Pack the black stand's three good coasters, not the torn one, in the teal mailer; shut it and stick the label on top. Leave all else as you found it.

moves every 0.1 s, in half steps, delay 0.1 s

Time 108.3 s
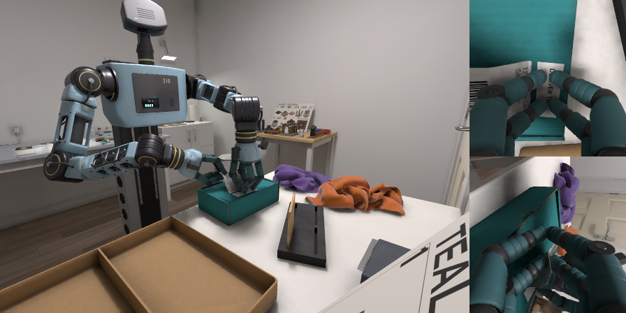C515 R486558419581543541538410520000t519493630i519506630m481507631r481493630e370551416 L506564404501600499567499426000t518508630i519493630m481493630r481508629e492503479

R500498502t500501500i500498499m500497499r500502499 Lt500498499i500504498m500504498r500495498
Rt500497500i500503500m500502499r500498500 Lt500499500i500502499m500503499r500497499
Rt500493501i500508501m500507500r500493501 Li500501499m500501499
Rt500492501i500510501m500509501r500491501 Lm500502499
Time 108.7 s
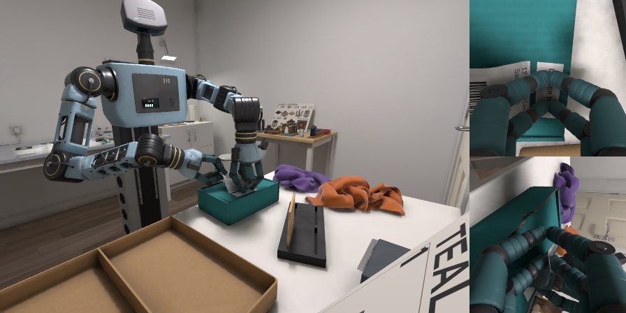C515 R487557419581543541538410520000t519492630i519506630m481507631r481493630e370551416 L506564404501600499567499426000t518508629i519495629m481495629r481507629e492503479

Rm500508501r500491501 Li500503499
Rr500493500 Lt500498500m500504499r500496499
Rr500495500 Li500505498m500505498r500495498
hold
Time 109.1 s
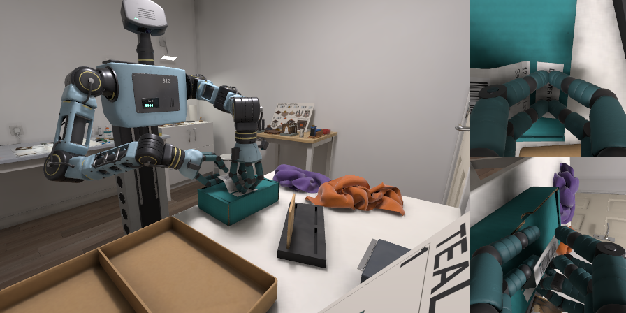C515 R487557419581543541538409520015t519484631i519515631m481515631r481484631e370551416 L506564404501600499567499426000t518507629i519494629m481494629r481507629e492503479

R496500502t500499500r500497500
R493500507 Li500504498m500504498
R487498513t500498500i500501500m500502500 Lr500496499
R480498522 Lm500504499
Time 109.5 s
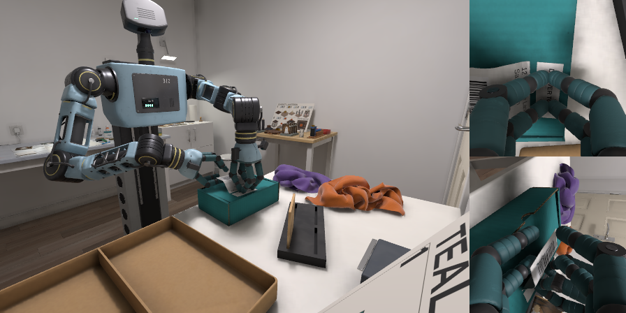C515 R486558419581543541538409520017t519483631i519516631m481516631r481481631e370551417 L506564404501600500567499426000t518507629i519495629m481495629r481507629e491503479

R473498531t500497500i500503500m500503500r500497500
R462496540r500499499
R446486536t500496500i500505500m500504500r500499498 Li500503499m500503499r500497499
R431474514r500500499 Lt500500501i500502500m500502500r500498500
